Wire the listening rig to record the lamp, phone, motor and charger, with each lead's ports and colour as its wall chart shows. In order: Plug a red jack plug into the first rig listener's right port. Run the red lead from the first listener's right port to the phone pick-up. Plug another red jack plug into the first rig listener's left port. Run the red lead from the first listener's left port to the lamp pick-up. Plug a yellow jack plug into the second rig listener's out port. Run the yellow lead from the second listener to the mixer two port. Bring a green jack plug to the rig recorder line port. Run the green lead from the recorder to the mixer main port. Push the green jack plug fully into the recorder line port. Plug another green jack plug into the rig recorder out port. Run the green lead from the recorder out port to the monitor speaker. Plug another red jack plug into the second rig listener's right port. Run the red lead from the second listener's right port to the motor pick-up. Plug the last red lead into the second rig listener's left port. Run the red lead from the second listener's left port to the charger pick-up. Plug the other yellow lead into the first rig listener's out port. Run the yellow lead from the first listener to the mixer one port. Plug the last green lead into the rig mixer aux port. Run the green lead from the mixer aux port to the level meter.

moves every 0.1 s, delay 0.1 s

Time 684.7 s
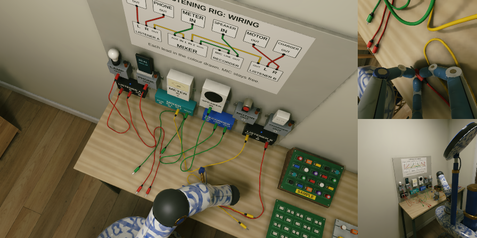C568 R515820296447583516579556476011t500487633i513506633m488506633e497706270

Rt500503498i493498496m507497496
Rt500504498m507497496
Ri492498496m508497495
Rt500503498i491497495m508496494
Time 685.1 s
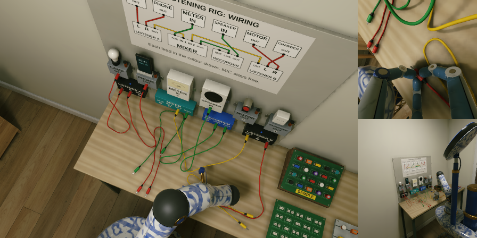C568 R514820296447583516579556476009t500489631i513505632m489505633e497706270

R499497499i490497494m509496494
R501491499500501500500t500503499
R504484499500502500500t500503499i489496493m511496493
R506479498500503501500i488496492m511495492
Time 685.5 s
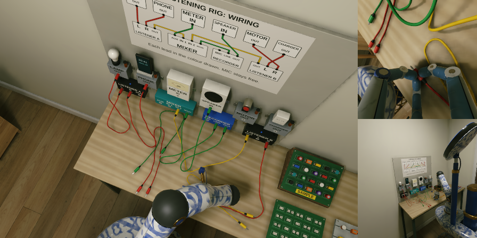C568 R515818296447583516579556475007t500491629i513504633m489505633e496705269

R508473498500505502500t500503499m512495492
R510466498500507502500i487495491m513494491
R512457497500510502500t500504498i486495490m514494490
R514448496500514503500t500503499i487495491m513495490
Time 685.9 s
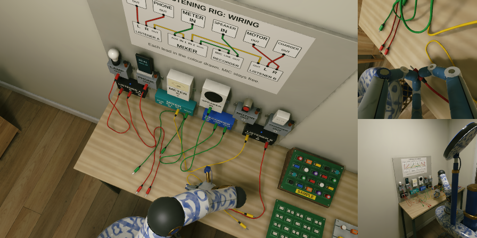C568 R518806295447582521576557469006t500492629i513504633m489504633e494700263

R516441496501518505500t500501500i488496492m512495491
R517438496501521505500t500499502i489497493m511496492
R517438496501522505500t500498503i490498493m510497493
R516437496502523506500t500498503i491499494m509498494
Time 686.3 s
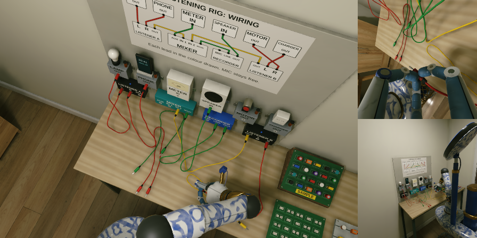C568 R525781294450579535563561452005t500494628i512504633m489504633e487693251

R517438496502525507500t500497503
R517438496502526506500m508498494
R517439499502526506500
R520441504502526506500i491499494
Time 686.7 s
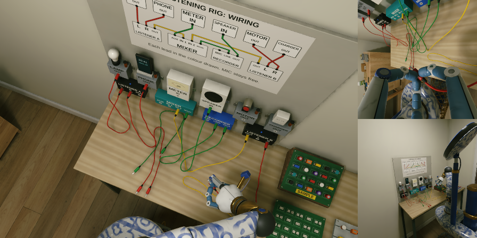C568 R533753293461574554536566434006t500492629i513504633m489504633e480688239

R524458518502526506500t500501501i490499494m509497494
R526486536502526506500t500501500i490498493m510497493
R525512547502526506500
R521530549502525505500m509497493
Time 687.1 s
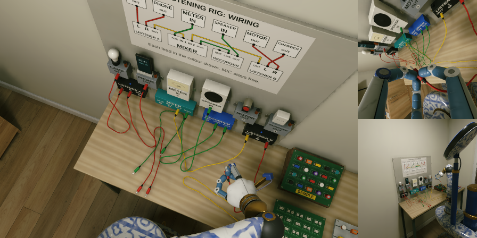C568 R543736301478571567503569428007t500491630i512504633m489504633e479688236

R518539548502523505500
R517542548502522504500i491498494m509497494
R516539547502520503500
R515535545501518502500e506510532
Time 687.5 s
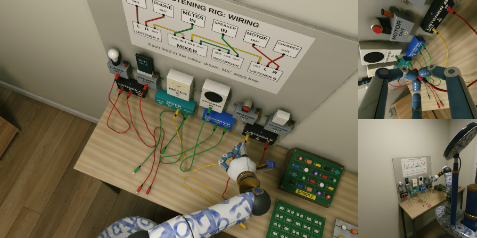C568 R552751322496568573473570434006t500491630i512504633m489504633e482690245

R515527540501514502500
R512516534501509501500
R510507526501506500500
R508500522
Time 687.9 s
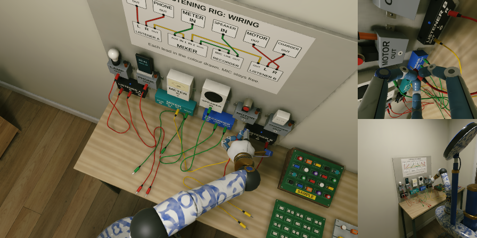C568 R559763339508568573458569441006t500491629i512504633m489504633e485695258

R505498516
R503499507500501500500
hold
hold
